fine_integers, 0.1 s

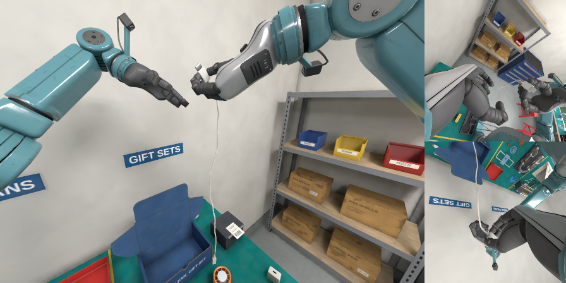R 461 53 694, 73 67 14, -40 58 -71, 12, tips 16 34 124, 21 61 125, 4 61 125. L 475 121 655, -58 -75 -32, -77 37 52, 28, tips 16 -17 107, 16 -77 108, 6 -44 74. Base. Head 6 17. Camera 147 9 653, 95 10 -30, 10 -99 0
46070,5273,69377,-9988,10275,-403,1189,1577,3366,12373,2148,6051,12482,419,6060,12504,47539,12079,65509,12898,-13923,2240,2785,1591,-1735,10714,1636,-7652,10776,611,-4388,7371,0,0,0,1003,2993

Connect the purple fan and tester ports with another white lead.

47293,4236,70556,-8943,11604,-449,0,1722,4960,11834,2084,5110,12162,463,5392,12245,47633,11273,63335,14336,-14851,2177,2768,1589,-1757,10715,1644,-7714,10771,614,-4390,7357,-15,18,1,1023,3011
